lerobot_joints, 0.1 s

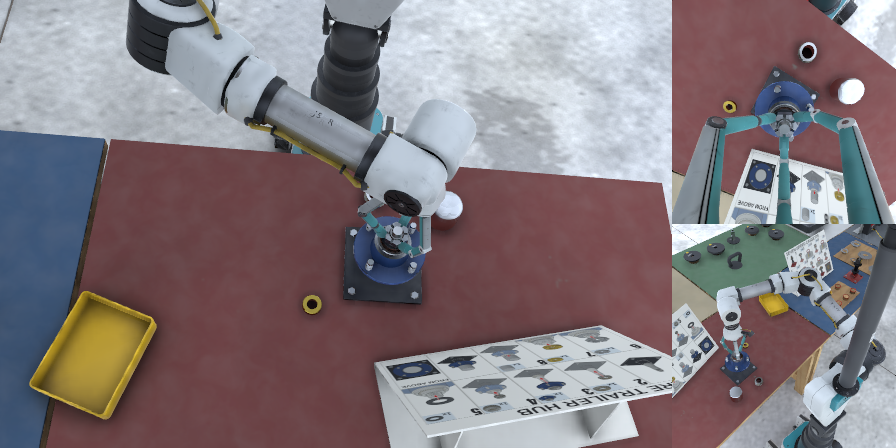R joints 113 5 -100 81 -72 85 154, 492 141 147, 0 0 -100, -16 99 0, 29, tips 0 -20 198, 19 11 199, -19 11 199. Torso joints 282. Base. Camera 942 42 1116, -42 0 -91, -19 98 9
{"j1.pos": 112.7, "j2.pos": 5.4, "j3.pos": -99.7, "j4.pos": 80.8, "j5.pos": -71.9, "j6.pos": 85.4, "j7.pos": 153.8, "grip.pos": 17, "thumb_x.pos": 0.0, "thumb_y.pos": -19.9, "thumb_z.pos": 198.1, "index_x.pos": 18.6, "index_y.pos": 10.9, "index_z.pos": 199.1, "middle_x.pos": -18.9, "middle_y.pos": 11.1, "middle_z.pos": 199.0, "t1.pos": 282.1, "forward.pos": 0.0, "left.pos": 0.0, "turn_left.pos": 0.0}

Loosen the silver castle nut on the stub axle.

{"j1.pos": 111.9, "j2.pos": 5.5, "j3.pos": -98.6, "j4.pos": 80.7, "j5.pos": -72.9, "j6.pos": 86.2, "j7.pos": 140.3, "grip.pos": 17, "thumb_x.pos": 0.0, "thumb_y.pos": 10.5, "thumb_z.pos": 185.7, "index_x.pos": -22.8, "index_y.pos": -12.9, "index_z.pos": 177.6, "middle_x.pos": 21.7, "middle_y.pos": -12.4, "middle_z.pos": 177.8, "t1.pos": 282.1, "forward.pos": 0.0, "left.pos": -0.1, "turn_left.pos": 0.0}
